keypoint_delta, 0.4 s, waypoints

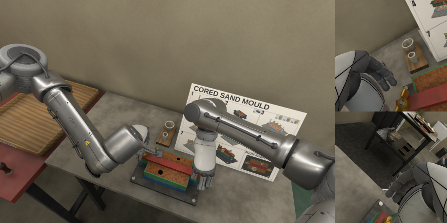R 159 594 261, 0 100 0, -13 0 -99, 52, tips 13 14 134, 26 82 135, 7 82 135, -11 44 71. L -51 595 354, 0 100 0, -9 0 -100, 51, tips 13 -15 134, 26 -82 135, 7 -82 135, -11 -43 71. Base. Camera 707, 5 73 68, 100 -7 0

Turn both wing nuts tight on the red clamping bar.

R500498501498501483502501516t501507500i500500500r500500500 L502498500499500505498500496t501495500m500500500r500499500 B500500500
